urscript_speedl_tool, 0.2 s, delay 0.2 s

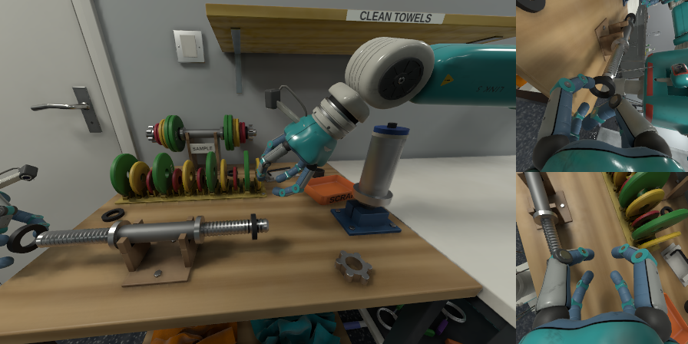R 26 139 292, -59 77 25, 71 35 61, 38, tips 0 -24 122, 27 0 124, 0 28 123, -28 0 123. L -356 189 195, 91 39 -16, 42 -77 48, 2, tips 0 -23 85, 23 0 123, 0 -38 123, -20 0 122. Base. Head -14 24. Camera 252, 0 40 91, 100 0 0

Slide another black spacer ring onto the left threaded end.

speedl(in_tool([0.195, 0.046, 0.037, -0.89, -0.45, -0.67]), a=5) # right
rq_move(171) # right
set_thumb([0.000, -0.006, 0.005]) # right
set_index([0.000, 0.000, 0.000]) # right
set_middle([0.000, 0.000, 0.000]) # right
set_ring([0.000, 0.000, 0.000]) # right
speedl(in_tool([0.000, 0.000, 0.000, 0.00, 0.00, 0.00]), a=5) # left
rq_move(252) # left
set_thumb([0.000, 0.000, 0.000]) # left
set_index([0.000, 0.000, 0.000]) # left
set_middle([0.000, 0.000, 0.000]) # left
set_ring([0.000, 0.000, 0.000]) # left
set_base([0.000, 0.000, 0.00])
set_head([0.00, 0.00])
